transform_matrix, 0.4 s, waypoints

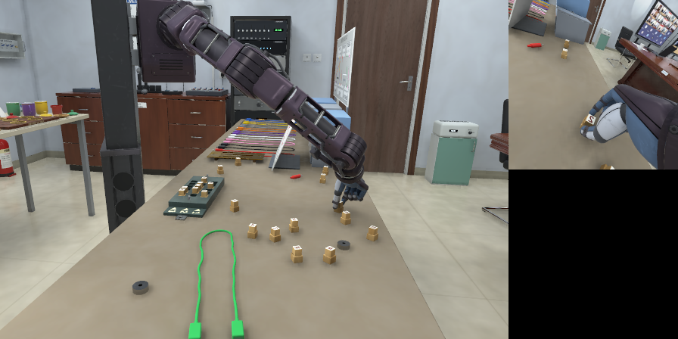R 418 -434 24, -13 27 -96, 89 45 0, 12, tips 13 22 105, 13 56 105, 5 37 62, -8 34 56, -17 33 50. Base. Camera -68 -1168 359, 31 91 -28, 95 -32 1
matrix: -0.430 0.893 -0.132 0.418 0.853 0.450 0.266 -0.434 0.297 0.002 -0.955 0.024; gripper: 0.012; thumb: 0.013 0.022 0.105; index: 0.013 0.056 0.105; middle: 0.005 0.037 0.062; ring: -0.008 0.034 0.056; little: -0.017 0.033 0.050
base: 0.000 0.000 0.000

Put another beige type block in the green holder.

matrix: -0.431 0.893 -0.132 0.417 0.852 0.450 0.265 -0.434 0.296 0.002 -0.955 0.024; gripper: 0.002; thumb: 0.013 0.030 0.105; index: 0.013 0.049 0.105; little: -0.018 0.033 0.049
